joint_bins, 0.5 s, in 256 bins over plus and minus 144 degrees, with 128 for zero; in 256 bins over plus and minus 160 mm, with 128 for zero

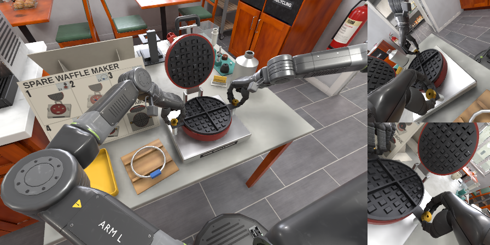R joints 126 44 -118 113 72 -53 60, 530 -143 901, -1 -1 -100, 96 29 -1, 20, tips 15 29 124, 24 64 126, 6 65 125, -9 40 61, -21 40 55. L joints 110 41 -101 84 128 -64 -56, 531 134 901, 0 1 -100, 1 100 1, 20, tips 14 -29 124, 24 -64 125, 6 -64 125, -10 -40 60, -21 -39 55. Torso joints 192. Base. Camera 133 266 1394, 59 -25 -77, -39 -92 0

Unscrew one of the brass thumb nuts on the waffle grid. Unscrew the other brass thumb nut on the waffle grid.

117 131 140 117 156 129 70 15 128 128 128 128 128 128 128 128 128 128 129 126 128 129 126 142 130 111 143 106 148 178 13 128 128 128 128 128 128 128 128 128 128 127 126 127 127 126 129 128 128 128
